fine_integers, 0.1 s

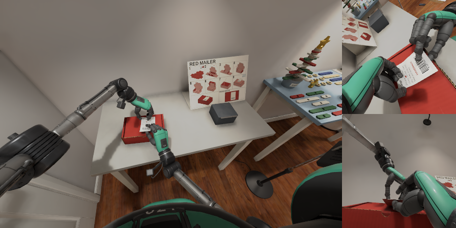R 460 53 99, 79 56 -23, 42 -23 88, 9, tips 14 29 124, 16 62 126, 6 44 73, -10 41 65, -22 39 59. L 546 71 84, -4 13 -99, -2 99 13, 23, tips 15 -28 124, 21 -67 125, 4 -65 125, -13 -67 122, -28 -68 109. Base. Head -8 46. Camera 97 -11 606, 66 -10 -75, -14 -99 1
45965,5341,9912,14478,17208,17196,934,1425,2875,12408,1553,6176,12578,583,4442,7267,-981,4077,6487,-2153,3927,5931,54569,7133,8382,319,-30928,-2058,2268,1505,-2787,12426,2112,-6657,12517,390,-6452,12480,-1268,-6694,12158,-2772,-6828,10926,0,0,0,-1397,8023

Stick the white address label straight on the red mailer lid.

45508,5402,9885,14502,17233,17210,803,1888,3006,12493,1541,6176,12574,584,4441,7336,-985,4080,6477,-2112,3931,5908,54496,7240,7386,334,-30814,-2225,3495,1525,-2757,12463,2186,-7748,12689,346,-7666,12943,-1270,-6688,12160,-2766,-6812,10924,3,10,1,-1395,8022
